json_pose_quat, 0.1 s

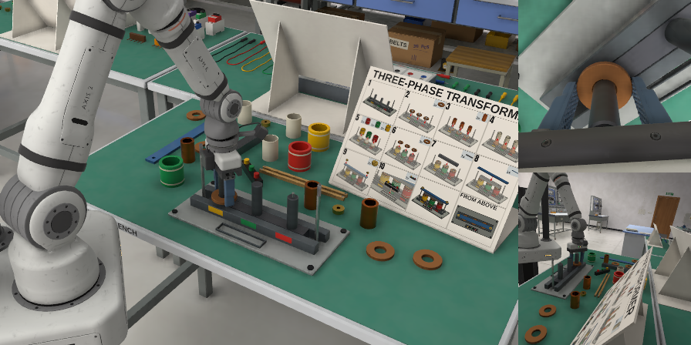R 413 226 852, -1 0 -100, 14 -99 0, 57. Base. Camera 211 -916 1620, 20 83 -52, 97 -24 0
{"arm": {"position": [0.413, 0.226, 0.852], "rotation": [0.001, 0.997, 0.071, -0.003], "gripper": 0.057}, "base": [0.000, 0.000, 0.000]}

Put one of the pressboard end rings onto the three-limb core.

{"arm": {"position": [0.413, 0.226, 0.846], "gripper": 0.072}}
